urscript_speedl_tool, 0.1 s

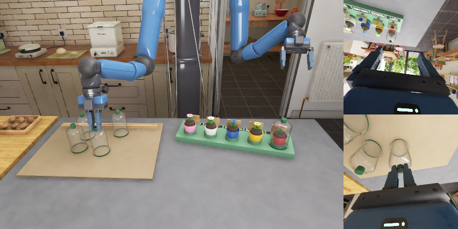R -308 469 740, -2 97 -26, 100 0 -8, 18. L 513 326 948, -18 67 -72, 97 0 -24, 94. Base. Camera 1487, -2 50 87, 100 4 0

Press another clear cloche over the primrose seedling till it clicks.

speedl(in_tool([-0.004, 0.015, -0.032, 0.00, 0.00, 0.00]), a=5) # right
rq_move(233) # right
speedl(in_tool([0.000, 0.000, 0.000, 0.00, 0.00, 0.00]), a=5) # left
rq_move(0) # left
set_base([0.000, 0.000, 0.00])
